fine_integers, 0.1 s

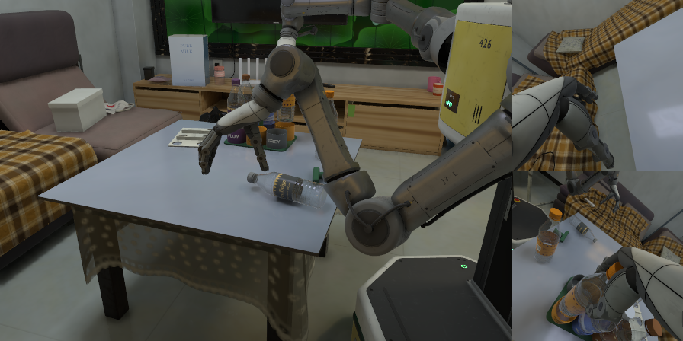R 427 -687 730, 0 0 -100, 39 92 0, 52, tips 13 18 134, 25 86 136, 7 86 135, -12 82 131. L 596 0 684, 0 0 -100, -100 0 0, 104, tips 9 10 133, 25 -112 135, 6 -113 135, -11 -113 131. Base. Camera 570 801 1022, -2 -92 -40, -100 2 0
42739,-68727,73023,-6209,-30751,-60,5212,1326,1810,13385,2510,8638,13553,700,8646,13495,-1152,8231,13091,59646,-48,68358,-22217,22210,51,10370,877,992,13309,2489,-11245,13485,650,-11257,13531,-1136,-11327,13128,0,0,0

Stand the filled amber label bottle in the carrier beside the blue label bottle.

43000,-68773,72779,-6180,-30613,-38,3748,1026,4409,12784,2363,6978,13278,664,7718,13311,-1154,8300,13089,59649,-47,68370,-22216,22213,25,10370,877,992,13309,2489,-11245,13485,650,-11257,13531,-1136,-11327,13128,1,-1,2
